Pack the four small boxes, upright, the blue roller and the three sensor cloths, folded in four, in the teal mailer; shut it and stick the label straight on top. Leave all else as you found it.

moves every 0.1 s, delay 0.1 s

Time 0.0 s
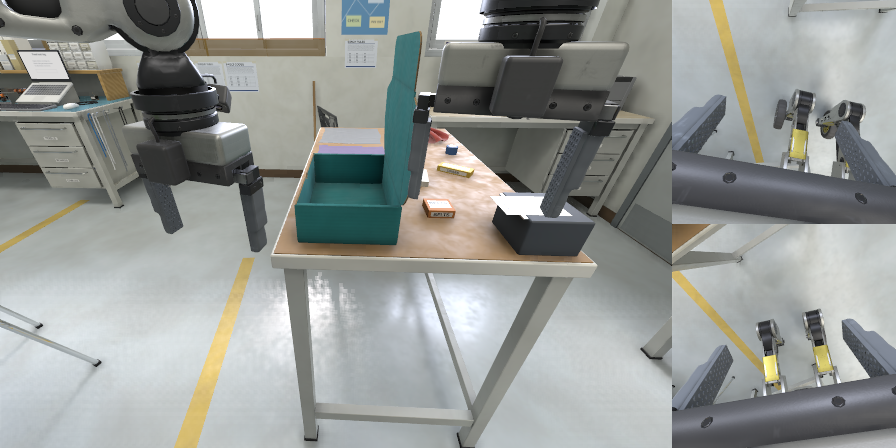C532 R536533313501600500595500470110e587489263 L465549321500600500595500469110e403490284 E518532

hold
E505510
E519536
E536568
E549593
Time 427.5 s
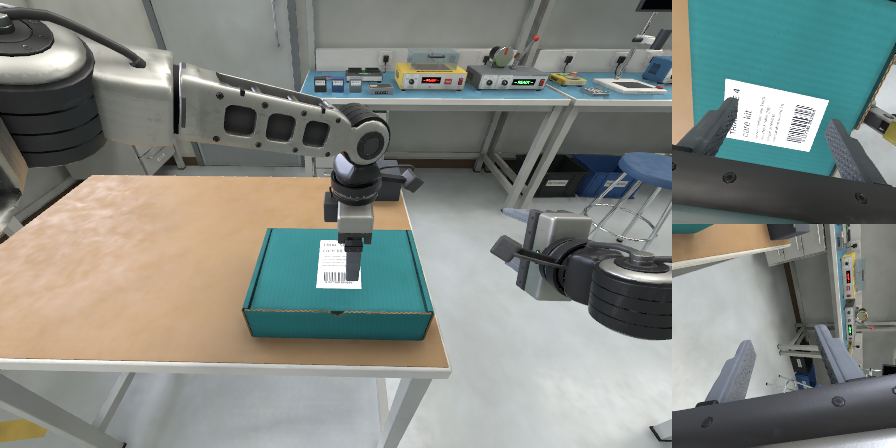C540 R572579341502543590501410543060e628532254 L507590337500600502497502400088e445514304 E500540

L462481496e464485491
L460482495499499500500e463486489
L460482495499499500503
L460482496
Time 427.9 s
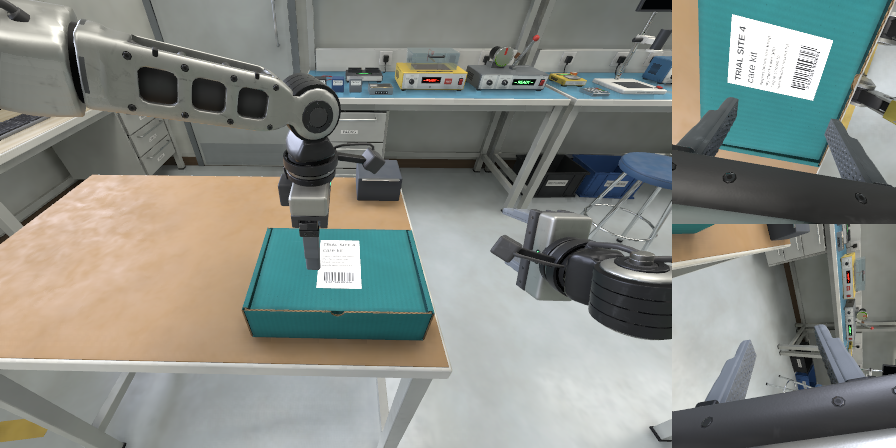C540 R572579341501543590501410543060e628532254 L491581335500600501498501400088e430507300 E500540

L460483496499500501500
L459487495
L459491494e467496481
L458494493e468497479
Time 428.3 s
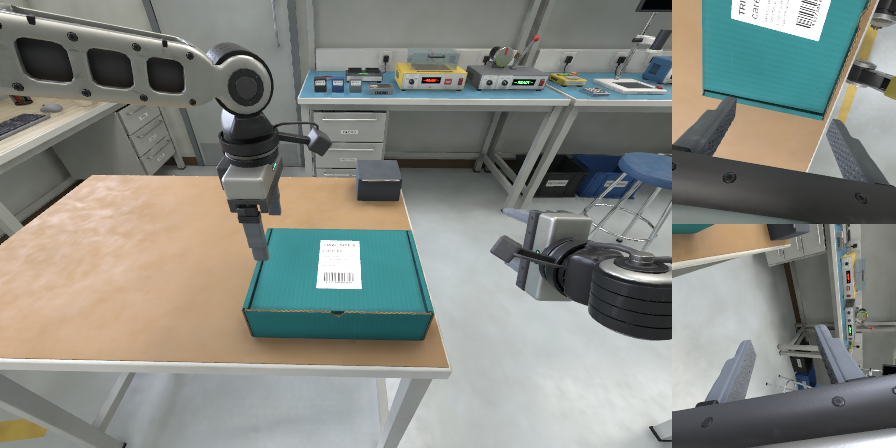C540 R572579341501543590501410543060e628532254 L473574333500600501498501400091e414504293 E500540

L457495492e468501478
L457496492e468504477
L457496492e470505476
L457496492e472506475
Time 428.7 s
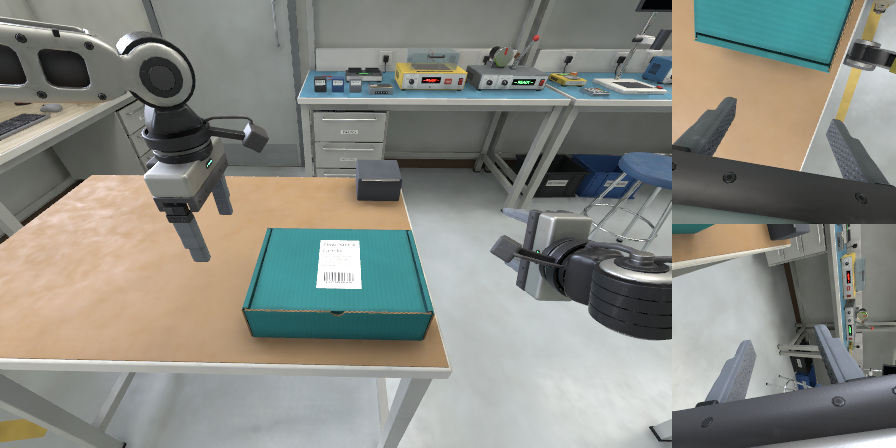C540 R572579341501543590501410543060e628532254 L454572329500600500498500400091e400504283 E500540

L458496493e475507475
L458496493e476509474
L458496493e479510475
L466497493e484508479
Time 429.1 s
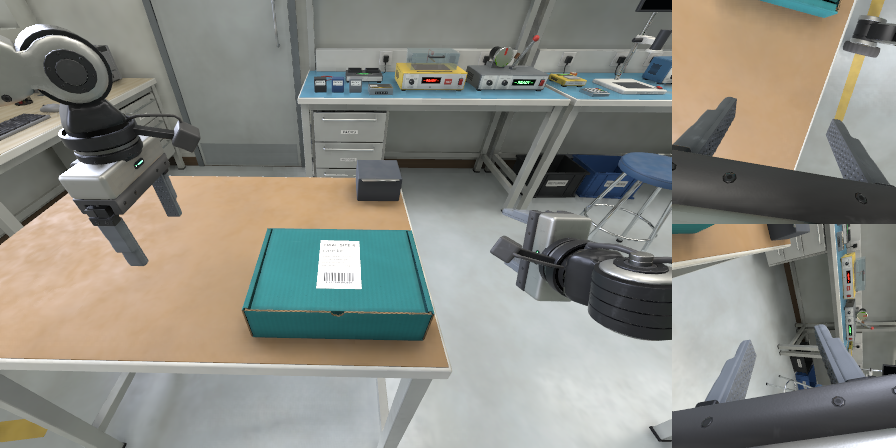C540 R572580341501543590501410543060e628532254 L435570326500600501498501400091e388508271 E500540

L476498495
L488499498
hold
hold
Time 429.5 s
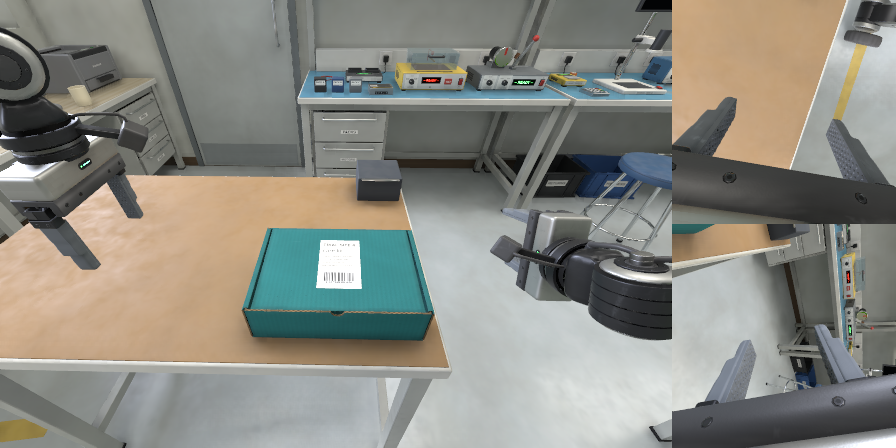C540 R572579341502543590501410543060e628532254 L424569324500600500498500400091e383511265 E500540

hold
L500500500
hold
hold
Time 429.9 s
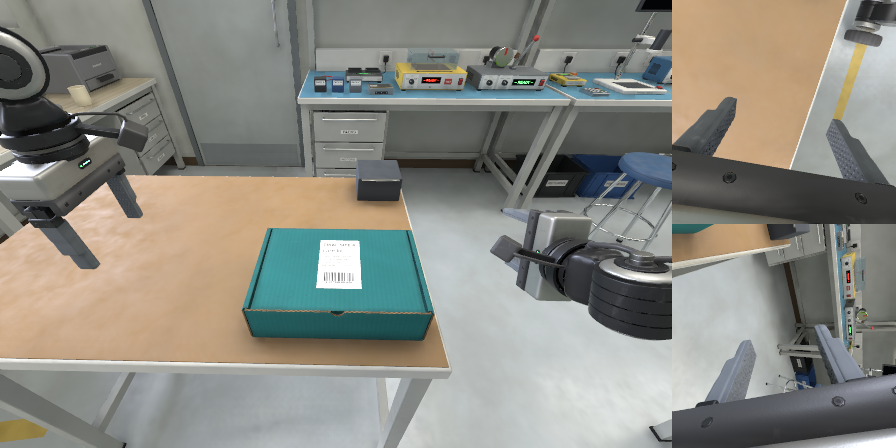C540 R572579341502543590501410543060e628532254 L424569324500600500498500400091e383511265 E500540

hold
hold
hold
hold
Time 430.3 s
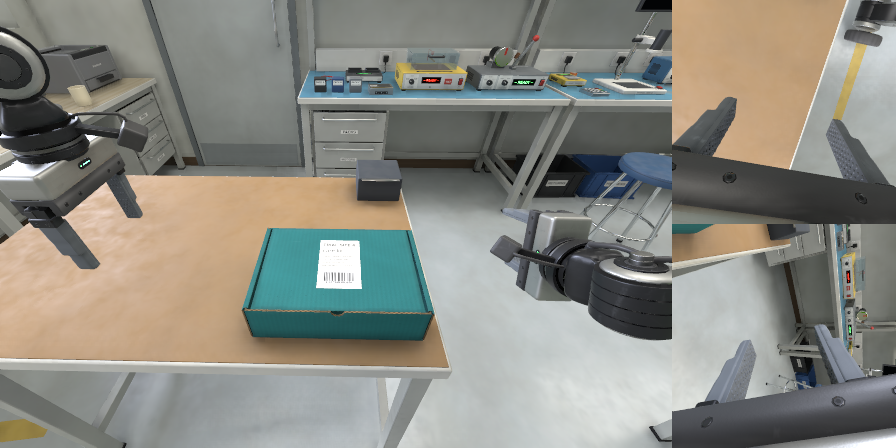C540 R572579341502543590501410543060e628532254 L424569324500600500498500400091e383511265 E500540

hold
hold
hold
hold
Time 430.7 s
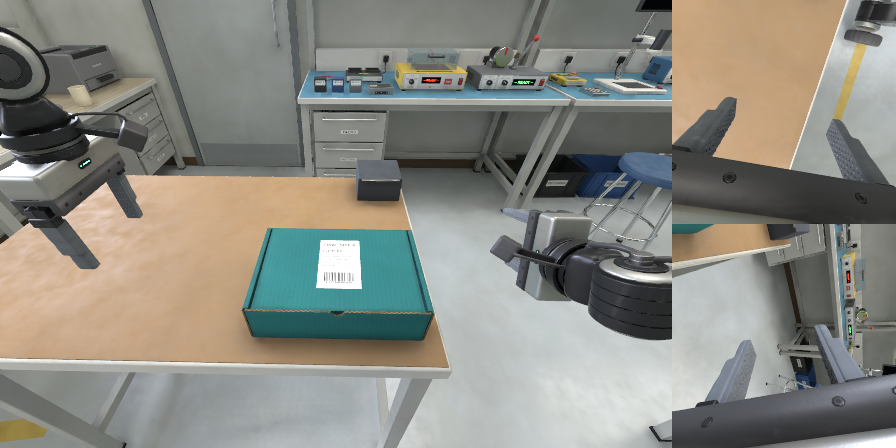C540 R572579341502543590501410543060e628532254 L424569324500600500498500400091e383511265 E500540

done
